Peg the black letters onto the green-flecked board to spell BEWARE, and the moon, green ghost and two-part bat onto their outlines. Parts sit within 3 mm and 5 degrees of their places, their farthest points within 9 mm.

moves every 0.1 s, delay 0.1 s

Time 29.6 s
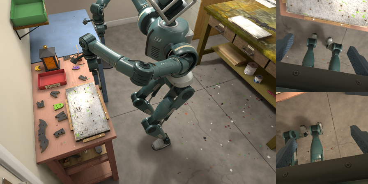C548 R440691539499600500467500594110e477614600 L443684443500600499467501594110e504639401

hold
B501499503
B503495512
B506490524
B509485535
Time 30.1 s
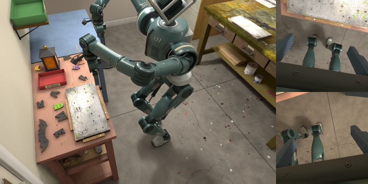C548 R438691537499600500465500593110e475614599 L444684442500600499465501594110e505639401

B512481546
B514477556
B516473563
B518471569
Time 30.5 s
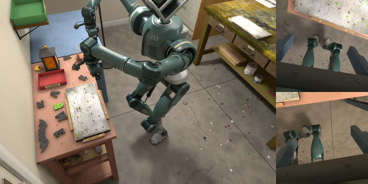C548 R427691526499600500451500587110e457614594 L447684433500600499451501587110e513639402

B520470574
B520469577
B520469577
B520469576
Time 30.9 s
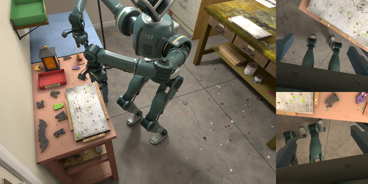C548 R415691510499600500435500576110e428614580 L453684422501600500435501576110e525639405

B520470573
B518472568
B516475561
B514478553
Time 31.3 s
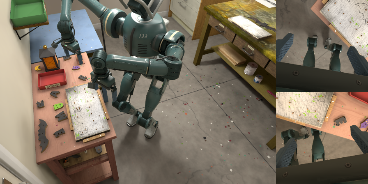C548 R404691486500600500418500558110e402614560 L463684410501600500419501558110e536639411

B511482544
B508487533
B505491521
B502496510
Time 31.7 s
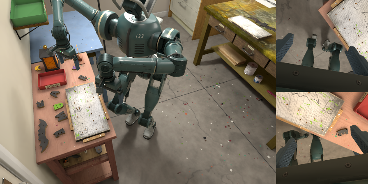C548 R402691474500600500412500547110e389614545 L469684406501600500412501548110e542639415

hold
hold
hold
hold
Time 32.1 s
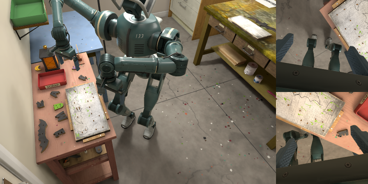C548 R402691473500600500411500546110e388614543 L469684405501600500412501547110e543639416

hold
R500504500e500504500 L500504500e500504500
R500512500e500512500 L500512500e500512500
R500519500e500519500 L500519500e500519500
R500521500e500521500 L500521500e500521500
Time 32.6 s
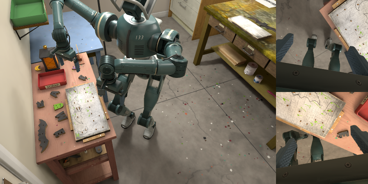C548 R402695473500600500411500546110e388616543 L469688405501600500412501547110e543641416

R500519500e500520500 L500519500e500520500
R500513500e500514500 L500513500e500514500
hold
hold
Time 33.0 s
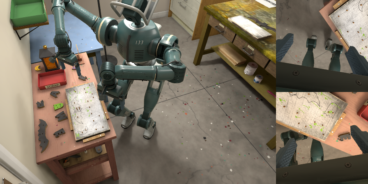C548 R402702473500600500411500546110e388625543 L469695405501600500412501547110e543649416

hold
hold
R491504505501503500460
R480509510501506500460
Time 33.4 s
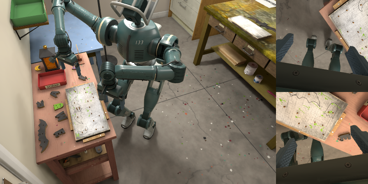C548 R401702473499600500412500547110e388625543 L469695405501600500412501547110e542649416

R467515517502510501460
R456519522503514501460
R450522526504516501460
R448523528504517502460
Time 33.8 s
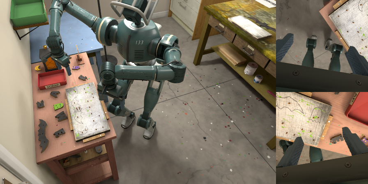C548 R386708481499600503421498561075e384630549 L469695405501600500412501547110e542649416

R447523528504517502460
R446523527504517502461
R446523527504517503500
R447523527504517503500
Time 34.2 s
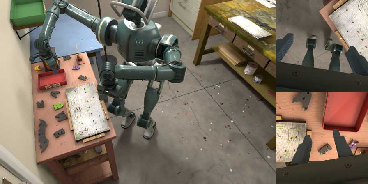C548 R363719492499600509439493579039e380638556 L469695405501600500412501547110e543649416

R447523527504517503500
R447523527504517504500
R447523528504516504500
R448522528503516504500
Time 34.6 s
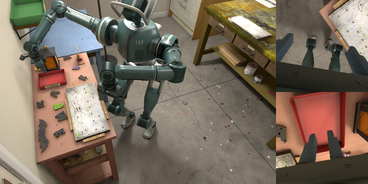C548 R340729504499599515462486591023e376645555 L469695405501600500412501547110e543649416

R454519531503514504500
R461517535502511504500
R471513537501507503500
R480510538501503502500
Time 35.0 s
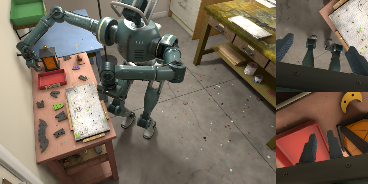C548 R321737518498598519481481596023e373652553 L469695405501600500412501547110e543649416

R487507533501501501500
R493504524
R497502513
hold
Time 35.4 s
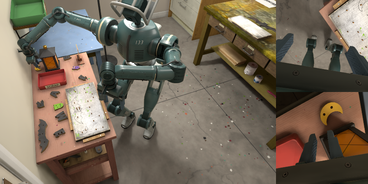C548 R316740530497598519483480597023e374656560 L469695405501600500412501547110e543649416

hold
hold
R498506503501499498500
R496513505501499497500
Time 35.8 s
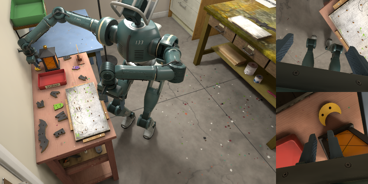C548 R316740531497598520483480596023e374656560 L469695405501600500412501547110e543649416

R496518506502499497500
R497518506502498498500
R498517506502499499500
R499515505502500499500
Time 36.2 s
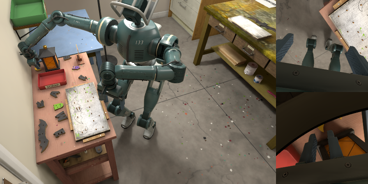C548 R315747534501597522480478596023e372660556 L469695405501600500412501547110e542649416

R500513503
R501511501501499499500
R502510502
R502509501
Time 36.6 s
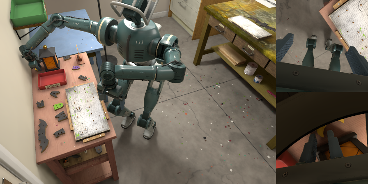C548 R315753535502597525479476595023e371663552 L469695405501600500412501547110e542649416

R501506501
R500502500
hold
R500500500500500500496
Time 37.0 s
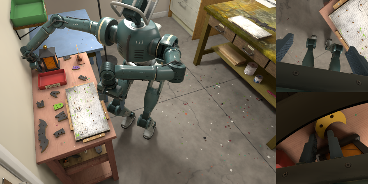C548 R315755535502597525479476595023e371664552 L469695405501600500412501547110e542649416

hold
R500500500500500500496
hold
R500500500500500500496
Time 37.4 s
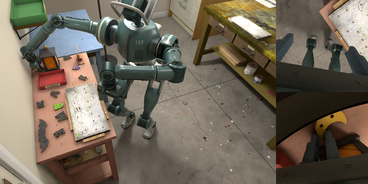C548 R315755535502597525479476595015e371664552 L469695405501600500412501547110e542649416

hold
R500500500500500500497
hold
R500500500500500500497
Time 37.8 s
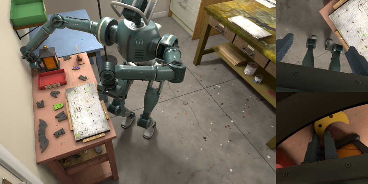C548 R315755535502597525479476595011e371664552 L469695405501600500412501547110e542649416

hold
hold
R499491499
R498481497499501501500
R500472493497502502500
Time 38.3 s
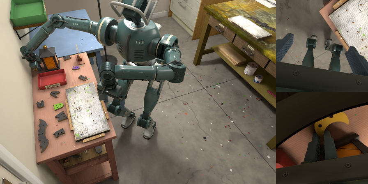C548 R315754535502597525479476595010e371663552 L469695405501600500412501547110e542649416

R503469488496501503500
R513472478497500502500
R523478468498498501500
R532484462498494500500
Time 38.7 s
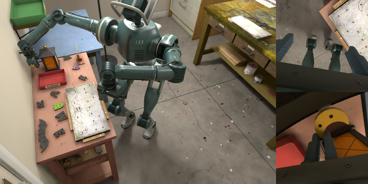C548 R317742529499598520481480596010e373657558 L469695405501600500412501547110e542649416

R541489463498491498500
R549492476498487496500e507487512
R555492490497484494500e510489523
R558494502497482494500e514488530
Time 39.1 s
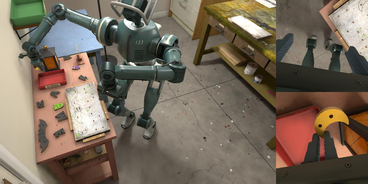C548 R331736516498598517471483594010e376650561 L469695405501600500412501547110e542649416

R559495509497481494500e517484529
R558494512498480494500e519479523
R558494512498480494500e520477518
R558496512497481494500e520478516
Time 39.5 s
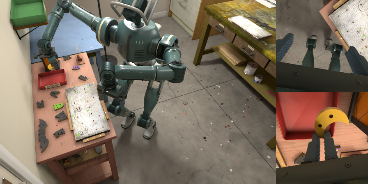C548 R359733518501599513442490581010e383643572 L469695405501600500412501547110e542649416

R555500512497482494500e518482513
R543511510498484495500
R528523507499488497500
R514532504499493498500
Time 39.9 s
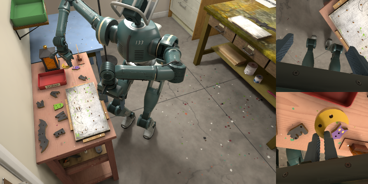C548 R382734523505599510422497562010e390636578 L470695405501600500412501547110e542649416

R505535502500496499500
R501531500500498499500
R501525500500498500500
R500514501
